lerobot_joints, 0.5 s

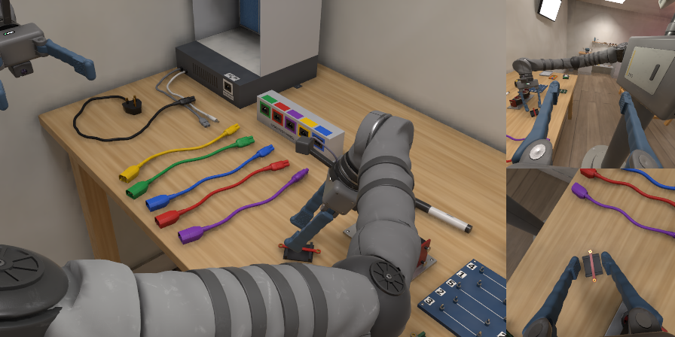R joints 63 32 -62 64 -120 108 -122, 598 -181 54, -20 46 -87, 92 39 0, 45. L joints 26 36 -2 113 -84 109 -84, 379 147 352, -29 -96 -7, -96 29 -2, 124. Camera -52 -549 756, 65 47 -60, 58 -81 -1
{"right_j1.pos": 62.8, "right_j2.pos": 32.5, "right_j3.pos": -62.3, "right_j4.pos": 63.8, "right_j5.pos": -120.3, "right_j6.pos": 108.1, "right_j7.pos": -121.8, "right_grip.pos": 36, "left_j1.pos": 26.0, "left_j2.pos": 35.7, "left_j3.pos": -2.2, "left_j4.pos": 113.2, "left_j5.pos": -83.7, "left_j6.pos": 109.4, "left_j7.pos": -84.2, "left_grip.pos": 100}

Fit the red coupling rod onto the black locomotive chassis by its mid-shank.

{"right_j1.pos": 60.6, "right_j2.pos": 31.3, "right_j3.pos": -61.0, "right_j4.pos": 61.9, "right_j5.pos": -121.7, "right_j6.pos": 107.0, "right_j7.pos": -123.0, "right_grip.pos": 15, "left_j1.pos": 26.0, "left_j2.pos": 35.7, "left_j3.pos": -2.2, "left_j4.pos": 113.2, "left_j5.pos": -83.7, "left_j6.pos": 109.4, "left_j7.pos": -84.2, "left_grip.pos": 100}
